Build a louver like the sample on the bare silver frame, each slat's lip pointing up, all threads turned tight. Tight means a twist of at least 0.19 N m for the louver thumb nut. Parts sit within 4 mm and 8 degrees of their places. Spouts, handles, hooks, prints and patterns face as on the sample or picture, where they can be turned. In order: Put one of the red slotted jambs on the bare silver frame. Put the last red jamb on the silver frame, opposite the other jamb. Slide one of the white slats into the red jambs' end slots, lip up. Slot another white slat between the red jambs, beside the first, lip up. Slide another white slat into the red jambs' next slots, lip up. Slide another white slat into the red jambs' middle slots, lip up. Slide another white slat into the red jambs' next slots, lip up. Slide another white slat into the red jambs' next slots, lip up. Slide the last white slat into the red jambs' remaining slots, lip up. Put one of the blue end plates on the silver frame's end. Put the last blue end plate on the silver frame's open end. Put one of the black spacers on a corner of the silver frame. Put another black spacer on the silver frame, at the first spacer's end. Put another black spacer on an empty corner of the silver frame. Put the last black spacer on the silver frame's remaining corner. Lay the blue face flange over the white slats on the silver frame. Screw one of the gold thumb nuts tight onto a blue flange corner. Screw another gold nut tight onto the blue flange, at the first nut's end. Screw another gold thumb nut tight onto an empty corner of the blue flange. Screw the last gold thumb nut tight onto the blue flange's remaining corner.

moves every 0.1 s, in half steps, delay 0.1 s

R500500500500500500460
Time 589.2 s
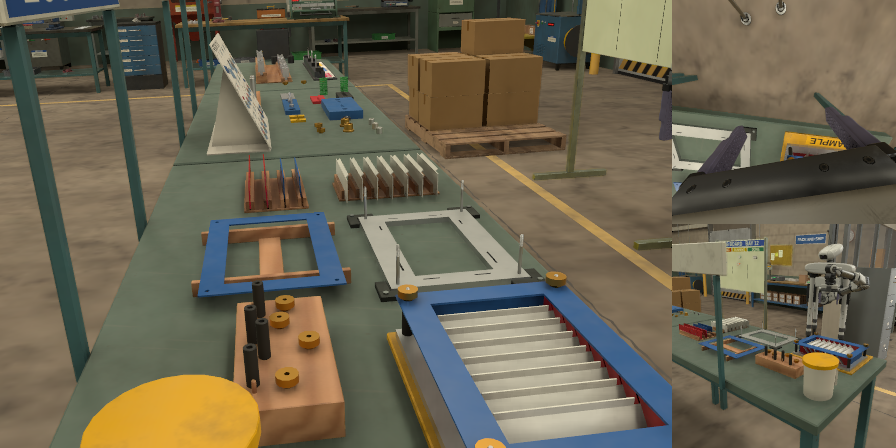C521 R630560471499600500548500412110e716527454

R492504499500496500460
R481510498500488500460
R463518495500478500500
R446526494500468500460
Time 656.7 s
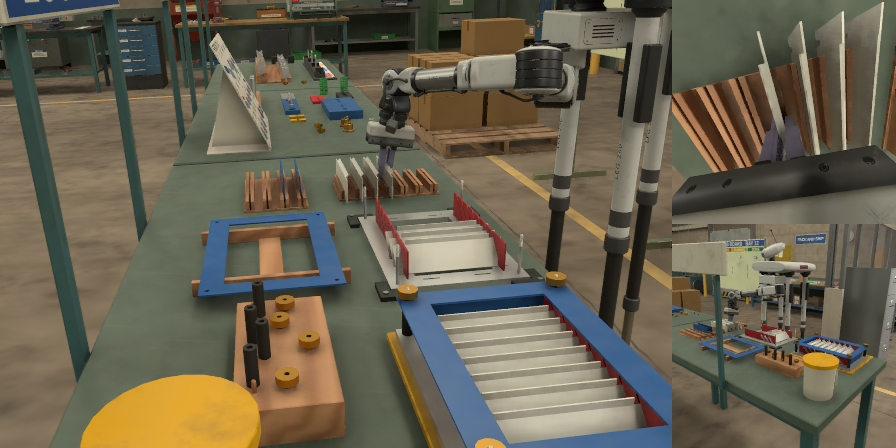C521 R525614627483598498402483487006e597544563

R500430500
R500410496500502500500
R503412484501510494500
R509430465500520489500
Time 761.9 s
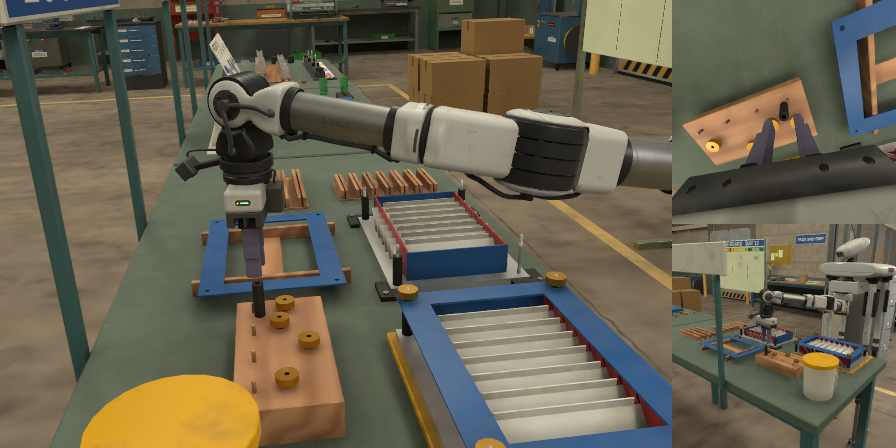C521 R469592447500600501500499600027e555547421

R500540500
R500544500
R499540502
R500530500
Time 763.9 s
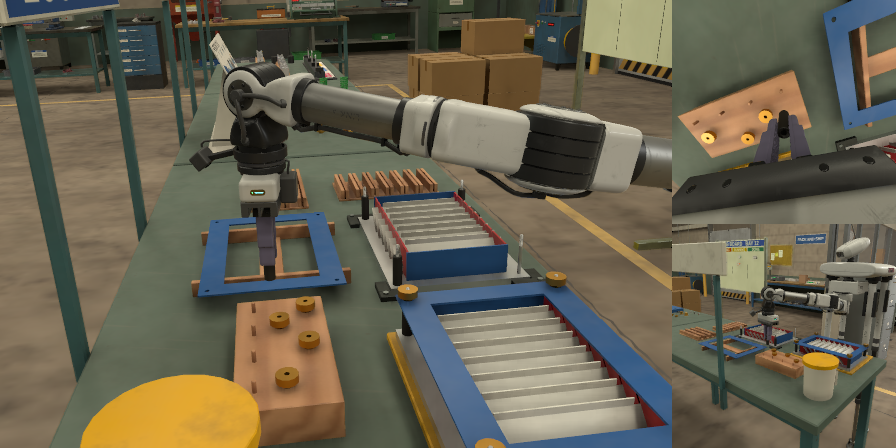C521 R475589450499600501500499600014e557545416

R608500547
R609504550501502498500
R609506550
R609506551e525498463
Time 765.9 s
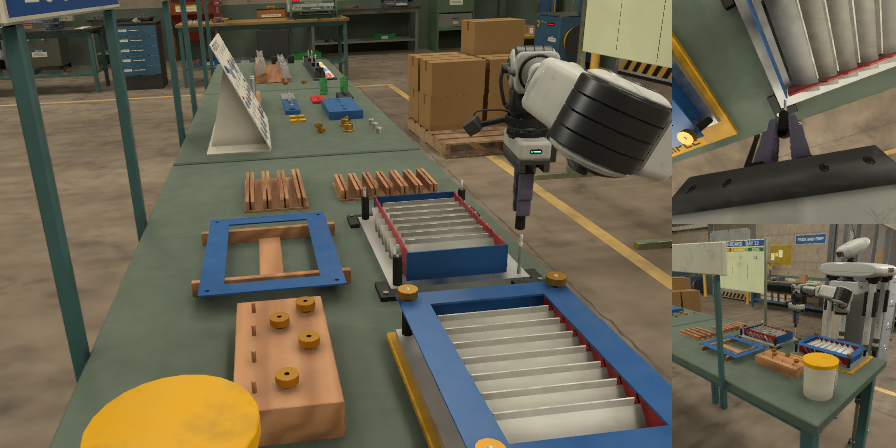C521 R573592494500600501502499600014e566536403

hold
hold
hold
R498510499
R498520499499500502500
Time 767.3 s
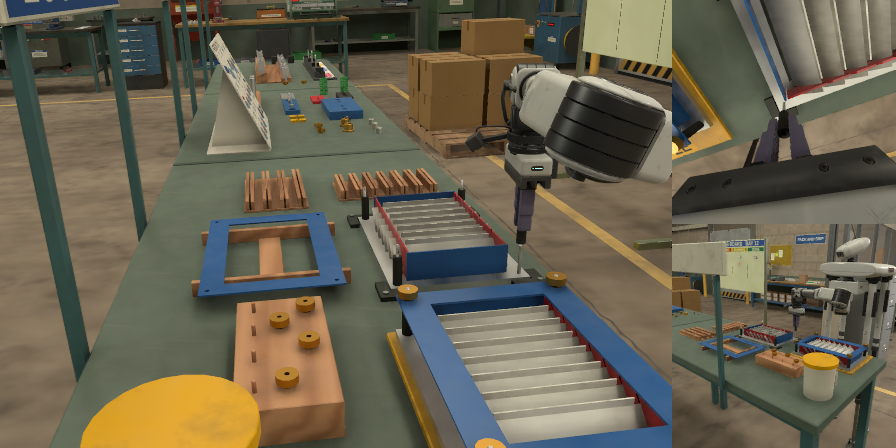C521 R574599495499600500502500600014e565538404

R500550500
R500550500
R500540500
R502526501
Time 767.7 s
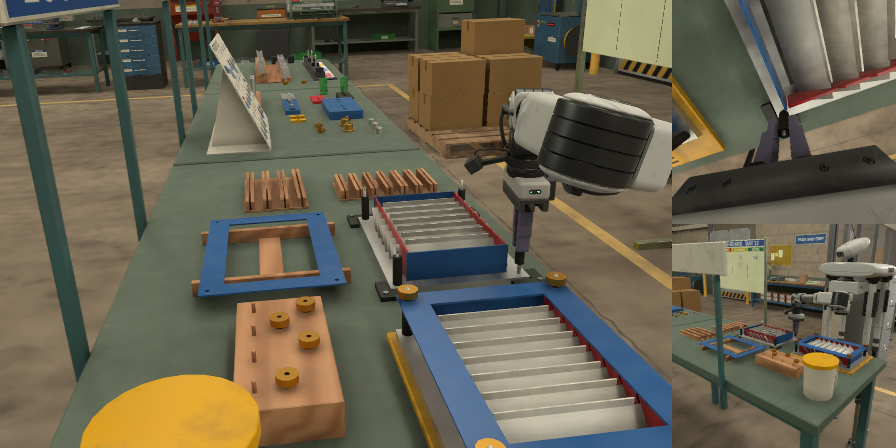C521 R574609494499600500502500600014e563541405

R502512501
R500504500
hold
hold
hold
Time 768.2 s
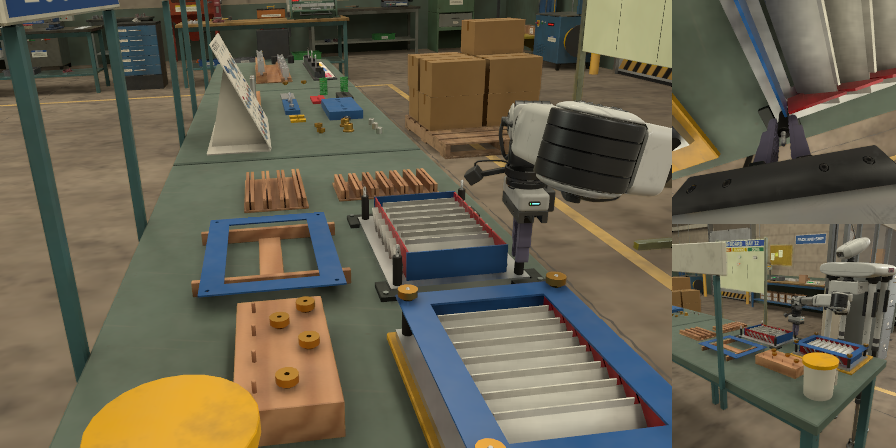C521 R574613495499600500502500600014e563543405

R500500500500500500510
hold
hold
hold
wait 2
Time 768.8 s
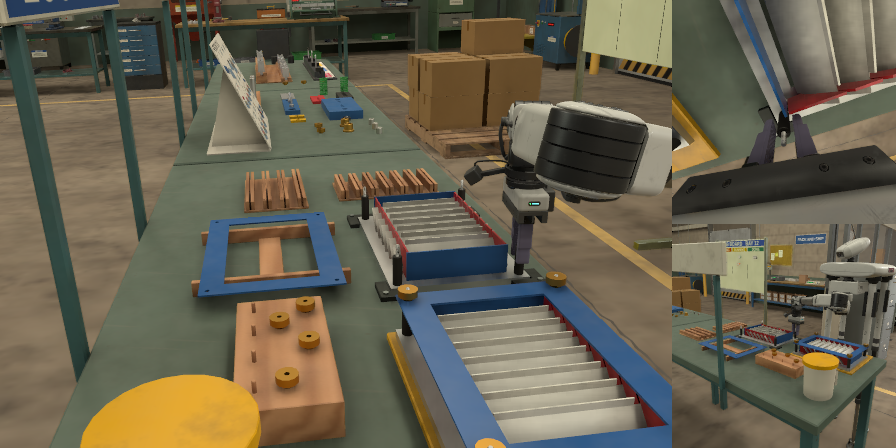C521 R574613495499600500502500600024e563543405

R500490500
R500470500e503494497
R492448503500506500500
R474432509500512500500
R452442516500522500532
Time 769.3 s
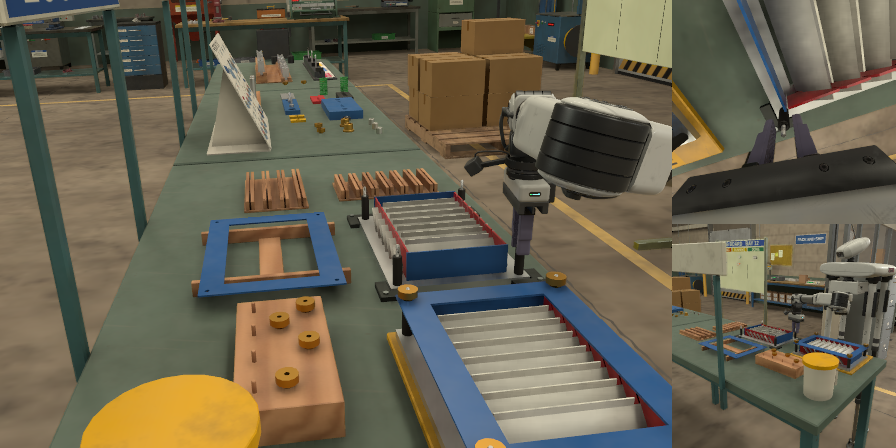C521 R573607495499600500503500600024e563541405

R431468523500532500500
R419492526500540500500
R414502528500542500500
R415502531500542500500
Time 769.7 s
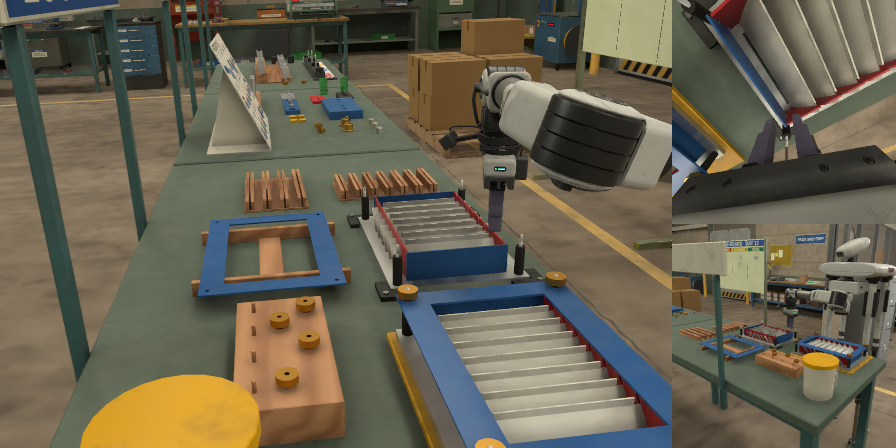C521 R561599499499600501523500597029e562541408

R415502531500542500500
R416502529500542500500
R414502528500542500500
R414502528499540502500
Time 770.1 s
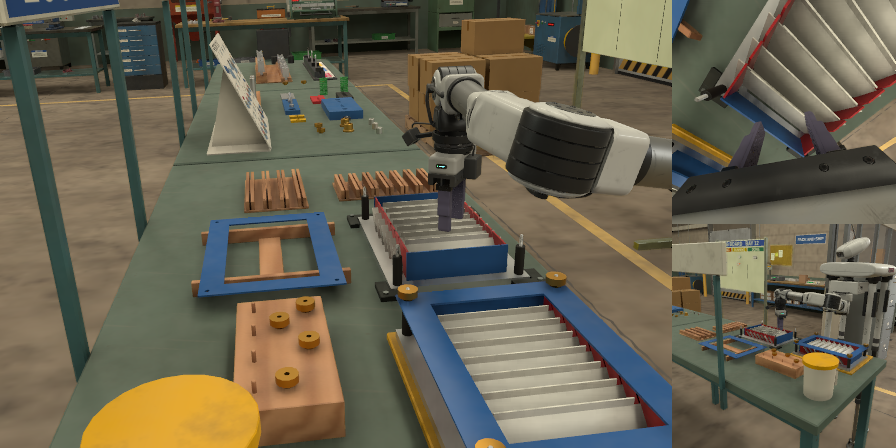C521 R544600505500600501551500586056e557545415

R414502528501540503500
R416502529501542503500
R416502529500542500500
R416500529500542500500
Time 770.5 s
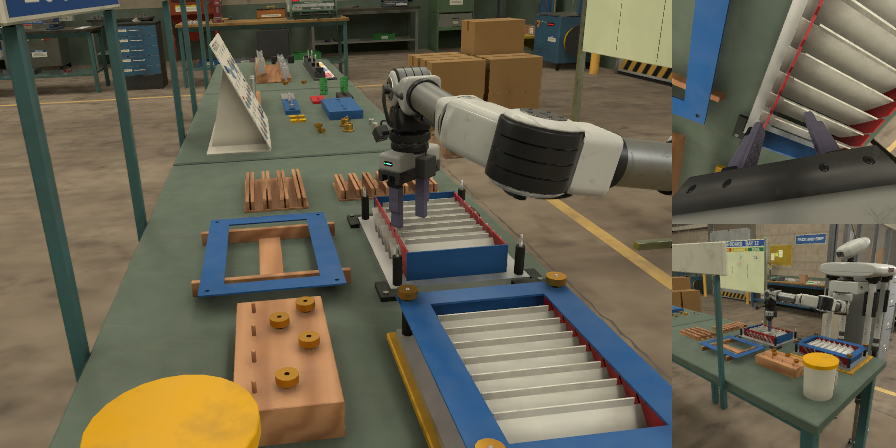C521 R527600511500600501573500568056e554548424

R414500528500542500500
R414500528501542503500
R413500530501542503500
R416506529501540503500
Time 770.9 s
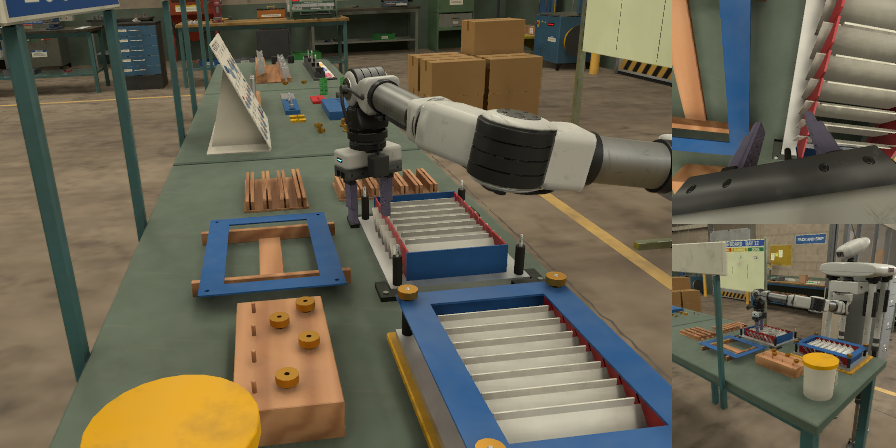C521 R509600516501600500590499544056e551550436

R417514530499540502500
R431526524499534502500
R452534516499522502500
R474532509502512501500
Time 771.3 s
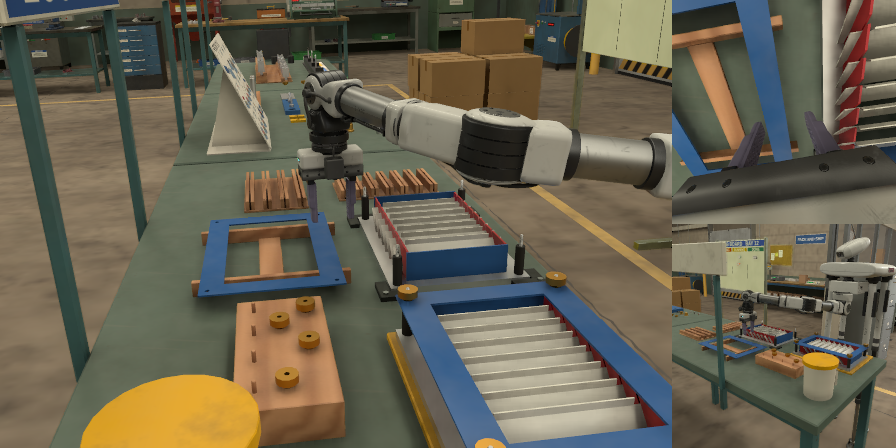C521 R493603522500600500598500519056e550553452

R489520504
R496508500
R500502500499500502500
R500500500
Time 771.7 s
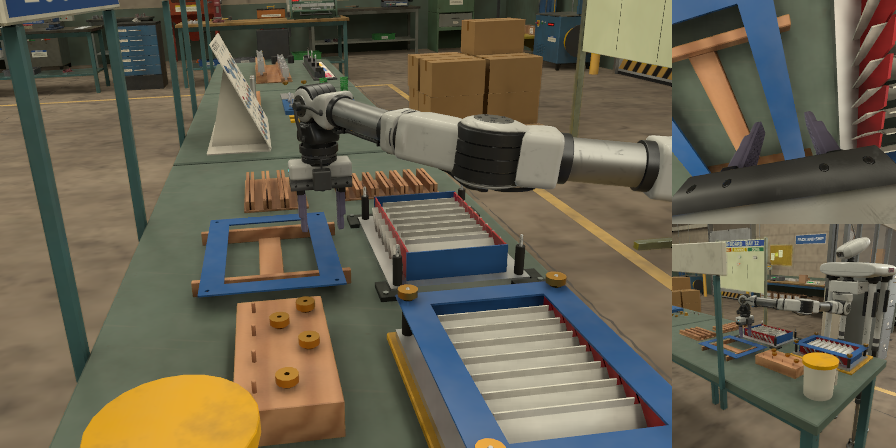C521 R490607523500600501599500513056e549555455

hold
hold
R500510500
R500524500
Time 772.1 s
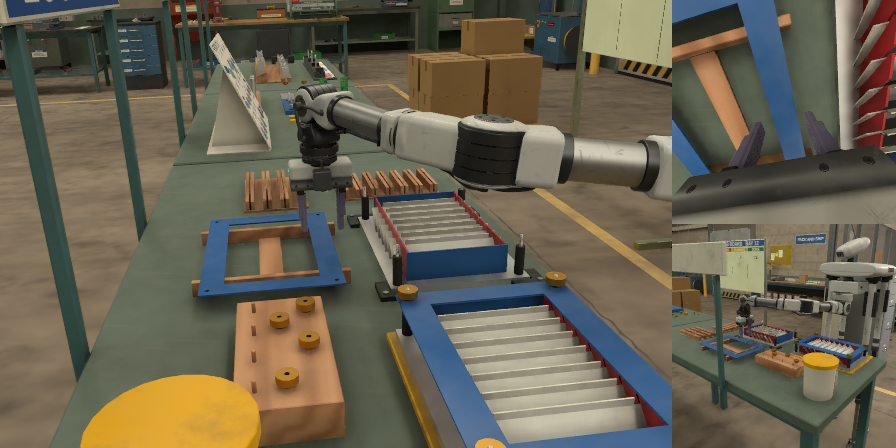C521 R490608523500600500599500513056e549555455

R500540500
R500546500
R500540500
R500528500
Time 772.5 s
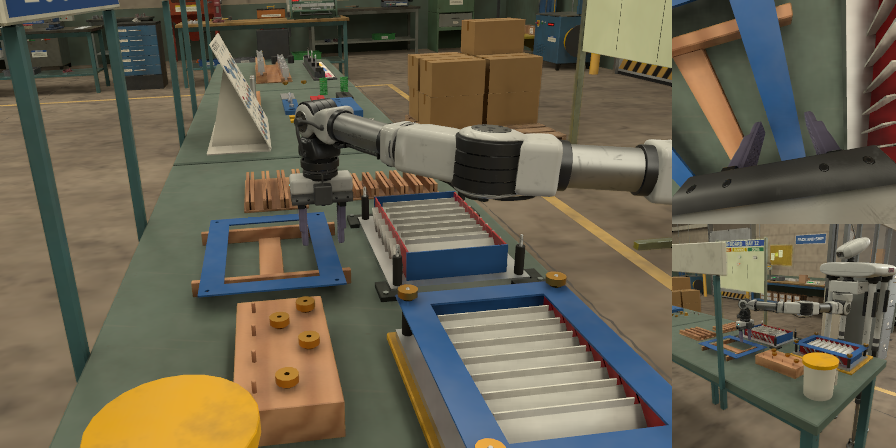C521 R490615523500600500599500513056e549559454

R500514500
hold
hold
R500500500500500500460
R500500500500500500460
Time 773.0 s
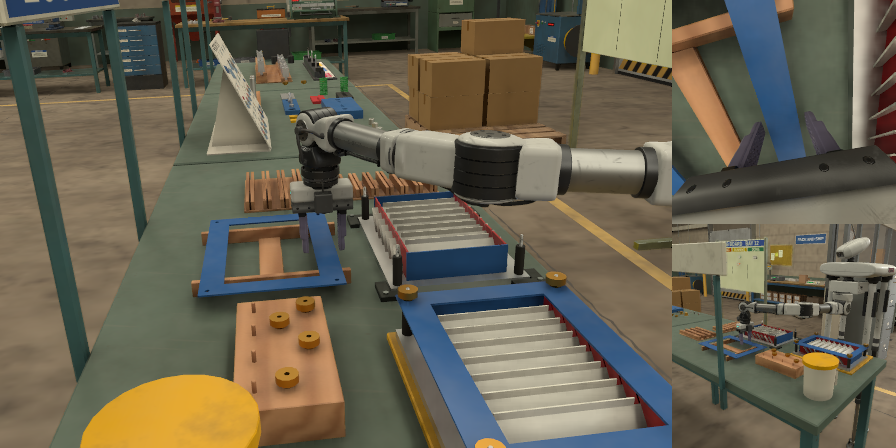C521 R490618523500600500599500513056e549560454

R500500500500500500460
R500500500500500500460
R500500500500500500460
hold
R500498500
R500486500
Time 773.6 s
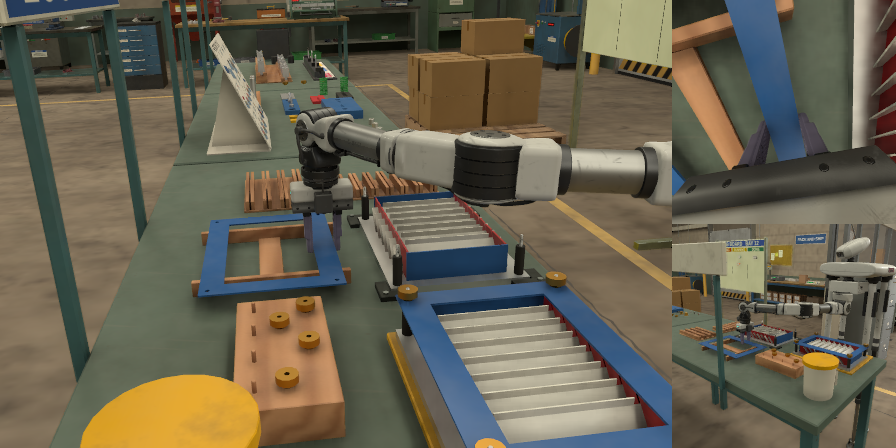C521 R490618523500600500599500513040e549561454

R500470500
R498444499
R501426503
R515414505
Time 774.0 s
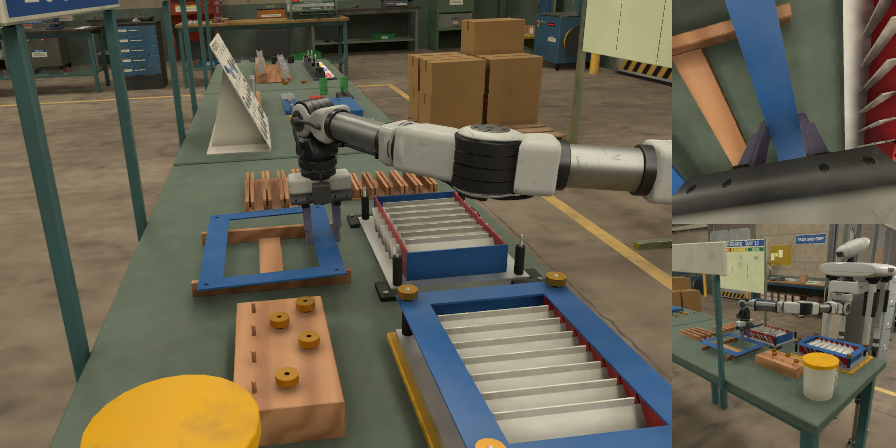C521 R490612523503600500599497513040e549559455

R534424506
R558448508
R575474508e501492452
R585488511500502504500e500498454
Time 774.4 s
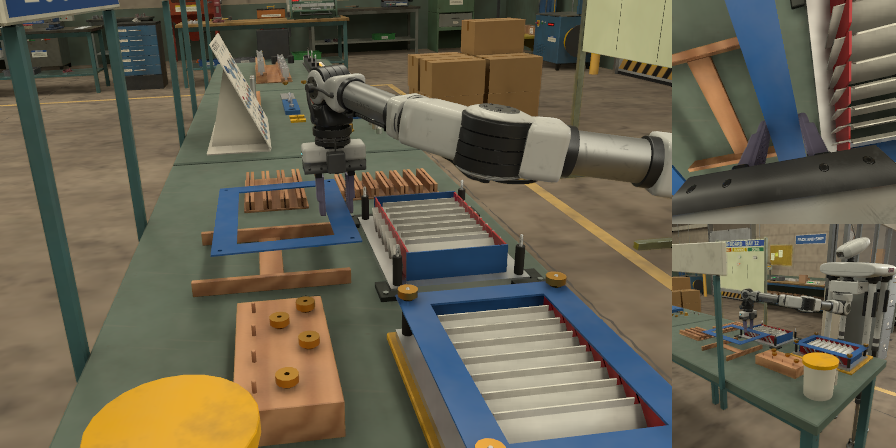C521 R499600524501600500599499514040e550551451

R587496511e500498461
R588496512e503496464
R588496512e502492475
R588498512
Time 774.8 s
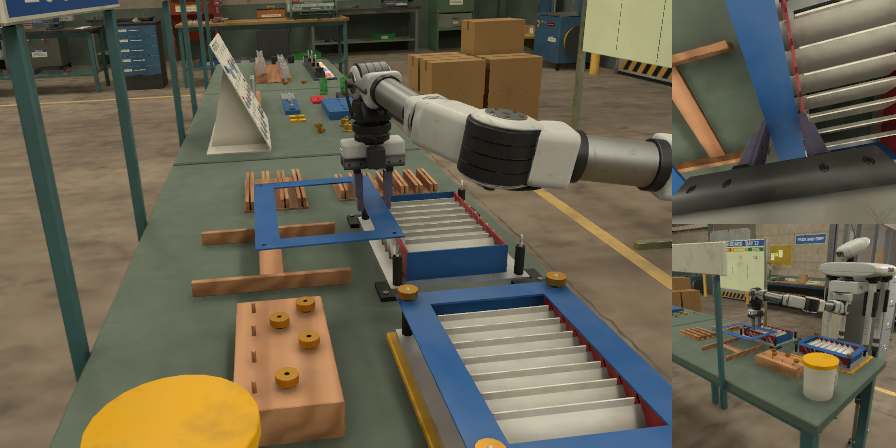C521 R516599526501600501599499514040e550551443

R587498511
R587496511
R587496511
R588496512
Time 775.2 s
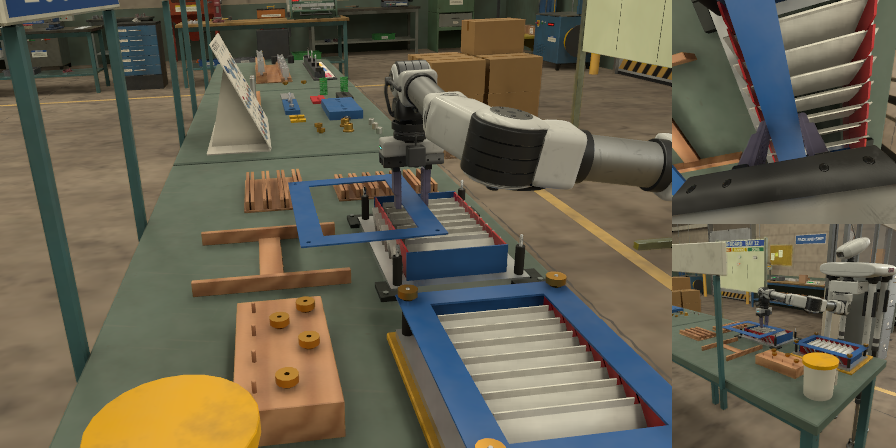C521 R534599529501600501599499514040e550550440

R588496512
R586496513
R586496513
R582496512
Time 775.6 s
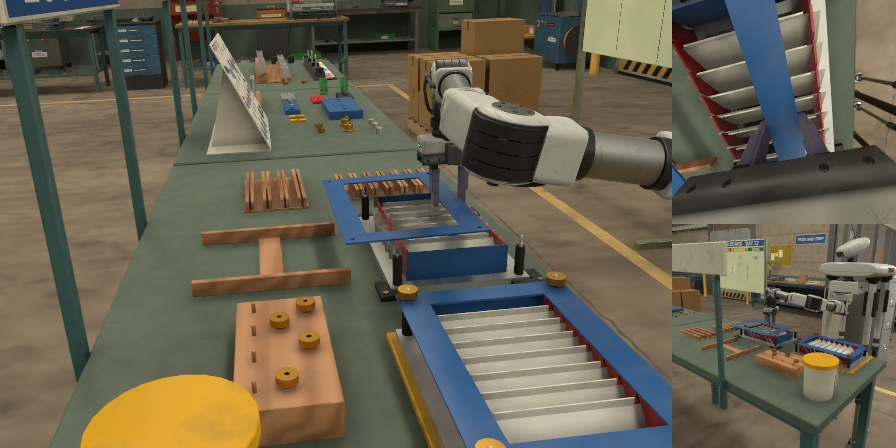C521 R552600531501600501599499514040e551549440

R575496508
R558496508
R541496507
R524496504
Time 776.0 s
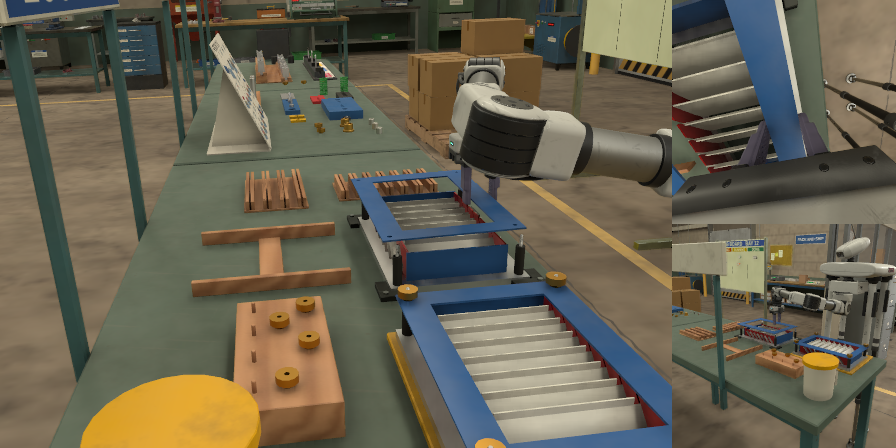C521 R566600533501600501599499513040e551547443

hold
R502494501
R500494500499500506500
hold
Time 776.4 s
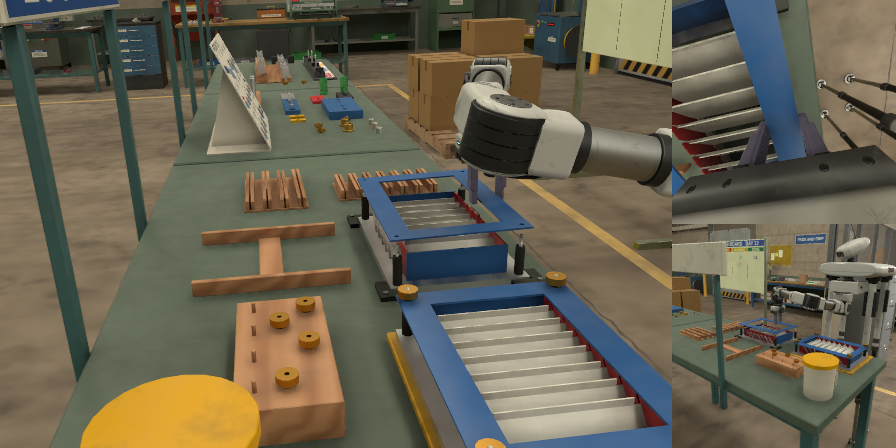C521 R568600533501600501599499513040e551547444

hold
R498496499499500506500
hold
hold
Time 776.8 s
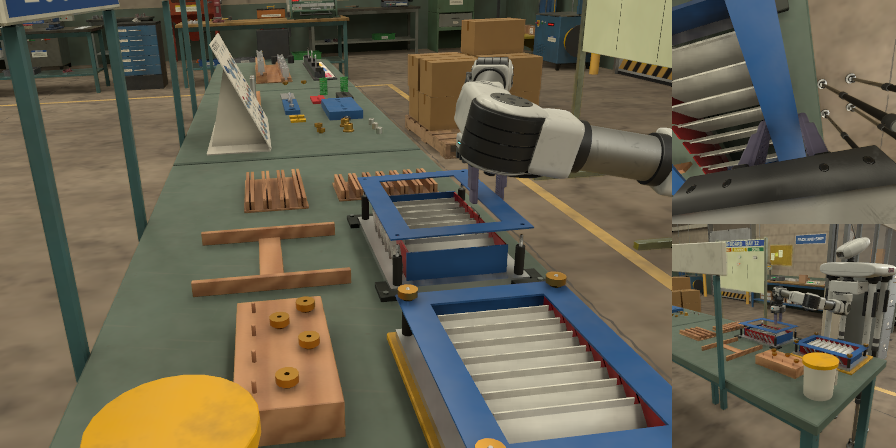C521 R568600533500600501599500513040e551547444

R500506500
R500516500
R500520500
R498518499
